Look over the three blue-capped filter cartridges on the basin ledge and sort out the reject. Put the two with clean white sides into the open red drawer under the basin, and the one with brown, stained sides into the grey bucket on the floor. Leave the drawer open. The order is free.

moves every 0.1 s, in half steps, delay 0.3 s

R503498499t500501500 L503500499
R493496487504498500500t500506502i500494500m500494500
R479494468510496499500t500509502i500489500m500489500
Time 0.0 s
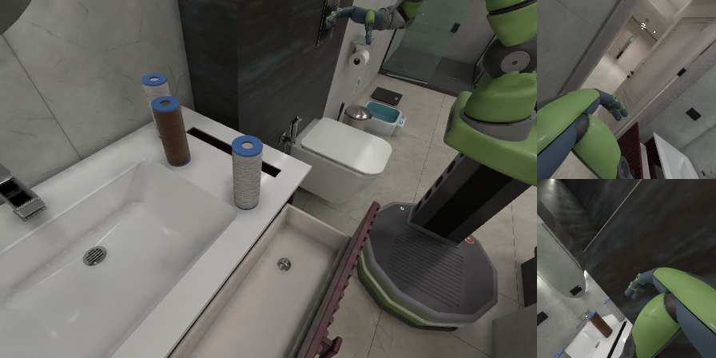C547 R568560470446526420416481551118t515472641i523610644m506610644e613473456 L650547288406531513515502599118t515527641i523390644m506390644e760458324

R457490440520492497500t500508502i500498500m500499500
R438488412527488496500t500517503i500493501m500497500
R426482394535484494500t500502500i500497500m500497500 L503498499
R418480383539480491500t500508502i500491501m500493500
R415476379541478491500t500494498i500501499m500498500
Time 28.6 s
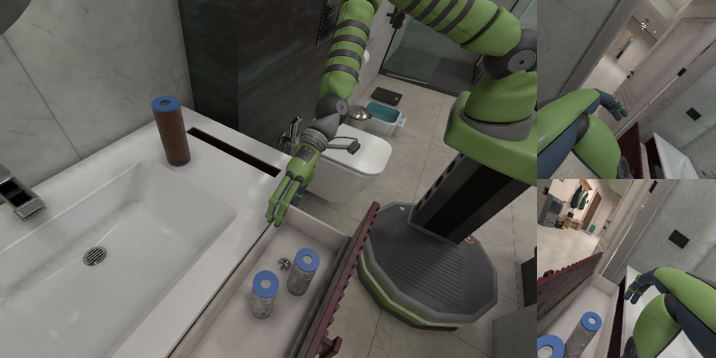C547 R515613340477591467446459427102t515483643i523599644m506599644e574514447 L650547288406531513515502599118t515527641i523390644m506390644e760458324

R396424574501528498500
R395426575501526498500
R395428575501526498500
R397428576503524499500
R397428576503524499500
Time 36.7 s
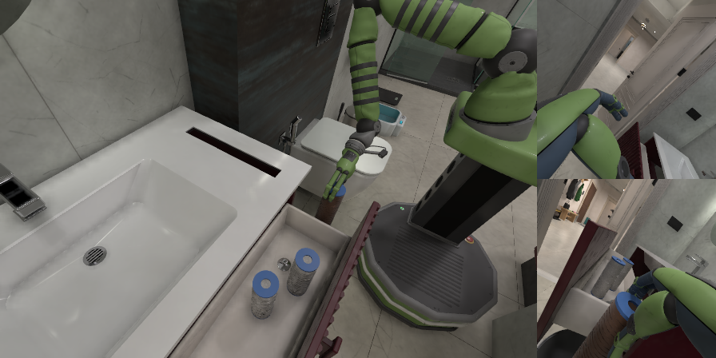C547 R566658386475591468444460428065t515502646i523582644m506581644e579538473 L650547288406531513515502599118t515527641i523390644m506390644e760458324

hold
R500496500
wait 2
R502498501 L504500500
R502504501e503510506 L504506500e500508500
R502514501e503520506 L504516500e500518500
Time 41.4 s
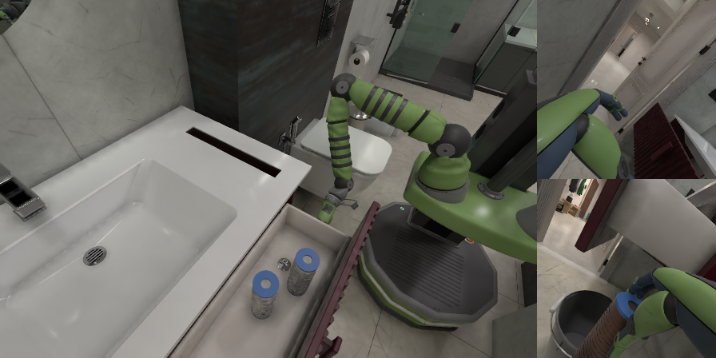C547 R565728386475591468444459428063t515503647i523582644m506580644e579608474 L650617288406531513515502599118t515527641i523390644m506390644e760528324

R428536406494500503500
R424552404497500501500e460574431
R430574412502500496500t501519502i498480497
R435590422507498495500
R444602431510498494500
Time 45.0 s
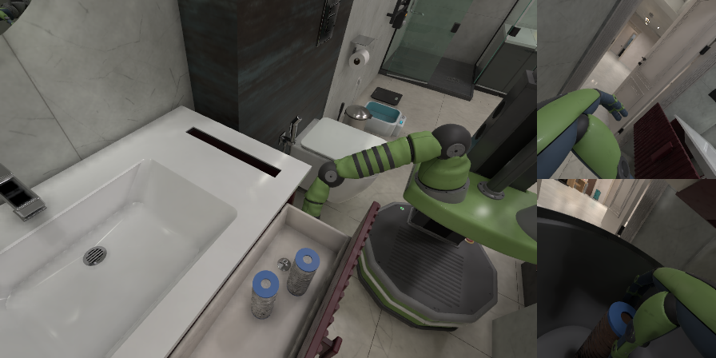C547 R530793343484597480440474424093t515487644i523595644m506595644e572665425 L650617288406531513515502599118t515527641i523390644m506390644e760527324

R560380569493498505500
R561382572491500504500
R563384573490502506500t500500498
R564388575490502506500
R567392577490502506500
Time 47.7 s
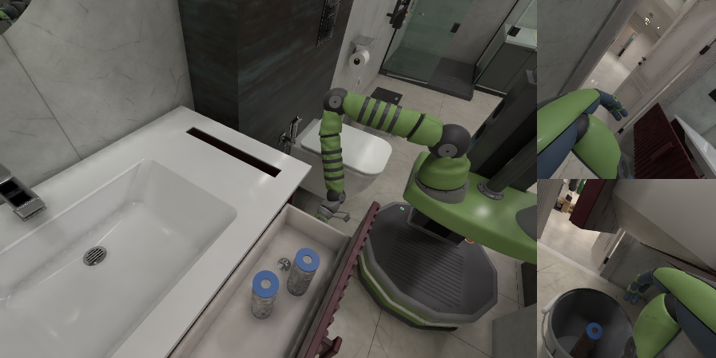C547 R558738377475591468444459428097t515485643i523597644m506597644e574618466 L650617288406531513515502599118t515527641i523390644m506390644e760528324

hold
hold
hold
hold
hold
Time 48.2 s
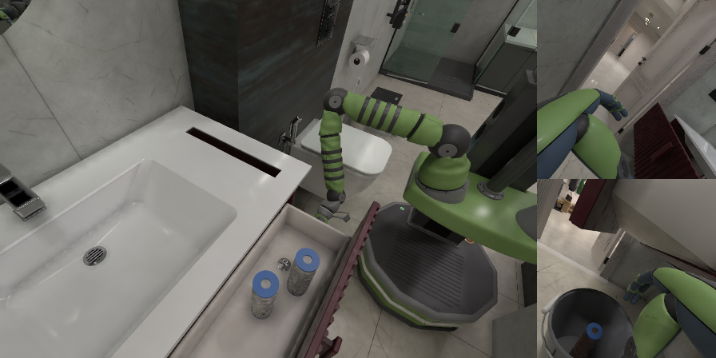C547 R558738377475591468444459428097t515485643i523597644m506597644e574618466 L650617288406531513515502599118t515527641i523390644m506390644e760528324

done
